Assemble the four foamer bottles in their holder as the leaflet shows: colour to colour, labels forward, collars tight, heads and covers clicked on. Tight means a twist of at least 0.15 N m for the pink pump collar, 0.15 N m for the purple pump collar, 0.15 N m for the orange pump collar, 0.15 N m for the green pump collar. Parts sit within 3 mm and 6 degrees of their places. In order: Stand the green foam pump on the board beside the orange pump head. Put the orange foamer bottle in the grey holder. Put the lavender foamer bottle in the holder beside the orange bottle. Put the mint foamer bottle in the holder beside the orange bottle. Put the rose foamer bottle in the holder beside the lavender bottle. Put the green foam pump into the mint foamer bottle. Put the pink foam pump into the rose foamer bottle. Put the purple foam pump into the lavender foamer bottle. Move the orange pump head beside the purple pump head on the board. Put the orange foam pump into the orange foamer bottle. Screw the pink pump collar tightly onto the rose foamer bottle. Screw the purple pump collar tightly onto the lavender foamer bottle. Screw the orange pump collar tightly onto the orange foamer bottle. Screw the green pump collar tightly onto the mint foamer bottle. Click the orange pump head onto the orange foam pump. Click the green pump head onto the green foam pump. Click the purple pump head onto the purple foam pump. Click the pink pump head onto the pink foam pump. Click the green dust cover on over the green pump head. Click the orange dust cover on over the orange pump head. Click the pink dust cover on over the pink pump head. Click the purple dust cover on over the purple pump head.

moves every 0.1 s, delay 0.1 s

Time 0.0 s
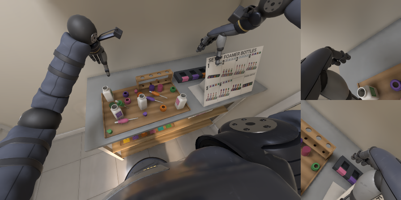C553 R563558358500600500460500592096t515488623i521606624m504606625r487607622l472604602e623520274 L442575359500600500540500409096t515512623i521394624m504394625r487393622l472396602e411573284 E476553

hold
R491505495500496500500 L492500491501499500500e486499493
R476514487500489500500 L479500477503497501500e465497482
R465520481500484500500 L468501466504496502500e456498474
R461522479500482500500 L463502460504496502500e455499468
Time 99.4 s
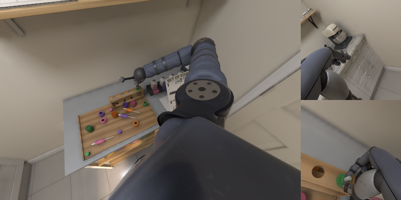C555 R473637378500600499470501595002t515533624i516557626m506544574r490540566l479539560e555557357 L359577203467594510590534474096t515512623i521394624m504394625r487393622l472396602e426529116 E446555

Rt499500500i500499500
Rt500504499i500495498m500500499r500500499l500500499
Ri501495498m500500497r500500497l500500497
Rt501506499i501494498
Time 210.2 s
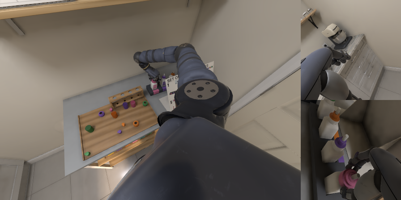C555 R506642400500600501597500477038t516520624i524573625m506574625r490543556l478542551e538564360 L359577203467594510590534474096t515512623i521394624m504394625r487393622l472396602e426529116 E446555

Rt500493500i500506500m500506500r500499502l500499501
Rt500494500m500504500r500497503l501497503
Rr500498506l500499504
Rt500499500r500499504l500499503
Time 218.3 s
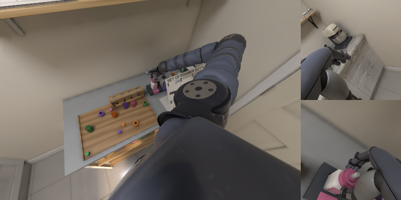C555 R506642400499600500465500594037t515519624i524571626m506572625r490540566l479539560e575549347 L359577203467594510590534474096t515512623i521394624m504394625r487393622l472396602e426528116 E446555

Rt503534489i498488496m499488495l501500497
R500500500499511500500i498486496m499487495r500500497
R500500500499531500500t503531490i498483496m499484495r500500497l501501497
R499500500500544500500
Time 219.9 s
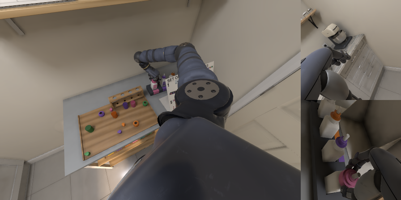C555 R506642400499600500595501470034t516523624i523572626m506572625r490543556l478542551e537564360 L359577203467594510590534474096t515512623i521394624m504394625r487393622l472396602e427528116 E446555

hold
Rt501517496i499491498m500492498
Rt500506499i500497499m500497499
Rt500499500i500501500m500501500
Rt500498500i500502500m500502500
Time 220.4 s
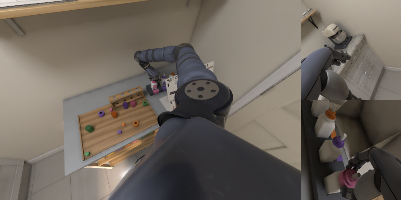C555 R506642400499600500595501470038t516521624i524573626m506574625r490543556l478542551e537564360 L359577203467594510590534474096t515512623i521394624m504394625r487393622l472396602e426529116 E446555

Rt500497500i500503500m500503500
Rt500496500i500504500m500504500
Rt500493500i500506500m500506500r500500503l500499504
Rt500495500i500504500m500503500r500499504l500499503
Rr500498507l501498506
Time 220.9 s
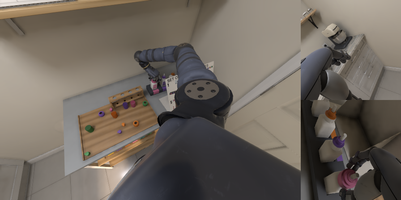C555 R506642400499600500595501470049t515515624i524579626m507580625r490542558l478541553e537564360 L359577203467594510590534474096t515512623i521394624m504394625r487393622l472396602e426529116 E446555

Rr500499504l500499503
R500500500500497500500r499501503l500500503
R501500500500479500500r500500502l500500502
R501500500500461500500r500500502
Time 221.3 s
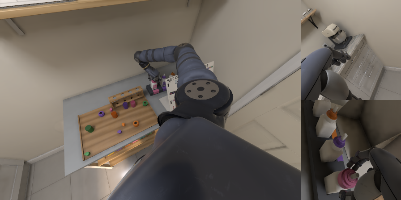C555 R506642400499600500599501483050t515514624i524579626m507579625r490542563l478540557e539563360 L359577203467594510590534474096t515512623i521394624m504394625r487393622l472396602e427528116 E446555

R501500499500453500500
R500500499500452500500r500499501l501500501
R500500500501452500500r500499501e530486494
R501500500501452500500r500499501
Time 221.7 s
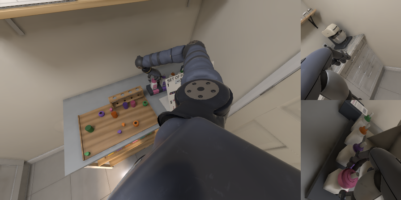C555 R506642400500600500585500553050t515514624i524579626m507579625r490541565l479540559e550558358 L359577203467594510590534474096t515512623i521394624m504394625r487393622l472396602e426529116 E446555

R500500500500452500500
R500500500500451500500r500500501l500499501
R500500500500451501500
R501500500500452501500
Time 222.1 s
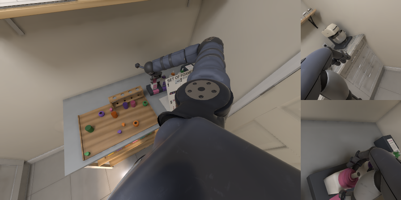C555 R505642400501600499526500597050t515514624i524579626m507579625r490540566l479539560e565554353 L359577203467594510590534474096t515512623i521394624m504394625r487393622l472396602e426528116 E446555

R501499500500452501500
R501499500500455501500
R501499501501473502500
R501500502501491502500
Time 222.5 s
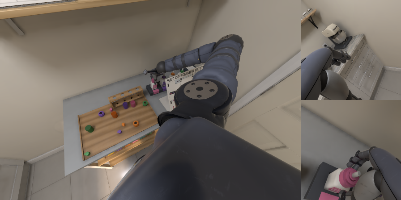C555 R506642399500600500466500594050t515514624i524579626m507579625r490540566l479539560e575549347 L359577203467594510590534474096t515512623i521394624m504394625r487393622l472396602e426528116 E446555

R500500502
R500500501
Rt500504500i500496500m500495500
Rt500508500i500492500m500492500
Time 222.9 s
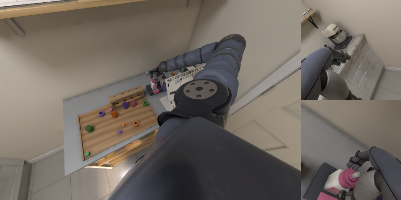C555 R506642400499600500465499594049t515515624i524579626m507578625r490540566l479539560e575549347 L359577203467594510590534474096t515512623i521394624m504394625r487393622l472396602e427528116 E446555

Rt500509499i500496499m500496499r500500499l500501499
Rt499502500i500497500m500497500r499500500l500501500
Rt500501500i500498500m500498500
Rt501513498i499491499m499491498r500500498l500500499
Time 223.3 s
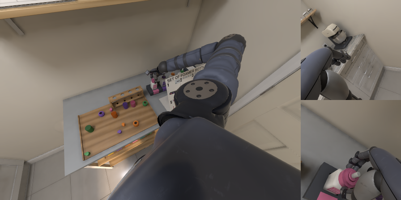C555 R506642400499600500465499594038t515520624i524574625m507573625r490540566l479540560e575549347 L359577203467594510590534474096t515512623i521394624m504394625r487393622l472396602e426528116 E446555

Rt502525493i498486497m499487495r500500497l501500497
Rt502522495i499489498m500490497
R500500500500503500500t502523494i499488497m500489497r500500497l501501497
R500500500499518500500t502523494i499487497m500488497r500500497
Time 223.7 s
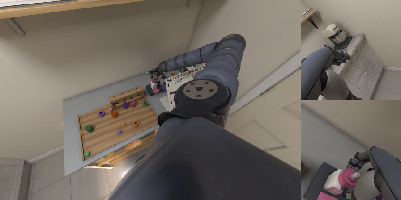C555 R506642400499600500467499594034t515522624i524572625m506571625r490540563l479540557e575549347 L359577203467594510590534474096t515512623i521394624m504394625r487393622l472396602e426528116 E446555

R500500500499533500500l500500498
R499500500500539499500t502525493r500500497l500500498
R499500499500539499500t502527492i498486496m500487495l500500498
R499500499500532499500r500501497l500501498
